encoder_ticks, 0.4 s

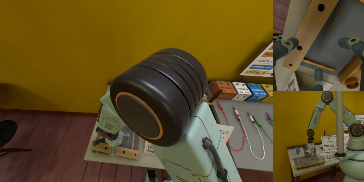R joints -57 33 123 -20 21 80, 199 345 830, 1 0 -100, 100 -8 1, 81, tips 0 -48 146, 42 24 146, -42 24 146. Torso joints 273. Base. Head 6 52. Camera 47 218 1516, 61 6 -79, 10 -99 0
1402,2424,3443,1819,2287,2959,81,0,-48,146,42,24,146,-42,24,146,273,0,0,2048,2116,2640

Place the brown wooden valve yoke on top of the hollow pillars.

1367,2467,3438,1783,2253,3032,81,0,-49,146,42,24,146,-42,24,147,274,0,0,2048,2116,2640
